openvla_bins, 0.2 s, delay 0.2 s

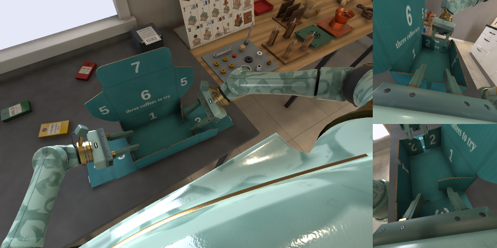R 17 -14 654, -71 54 46, -35 -83 44, 59. L -175 53 586, 84 -21 50, 46 78 -43, 44. Base. Head -30 61. Camera 611, 0 -48 -88

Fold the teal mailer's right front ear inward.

154 132 106 136 141 115 7 128 128 128 128 128 128 105 128 128 128 128 128
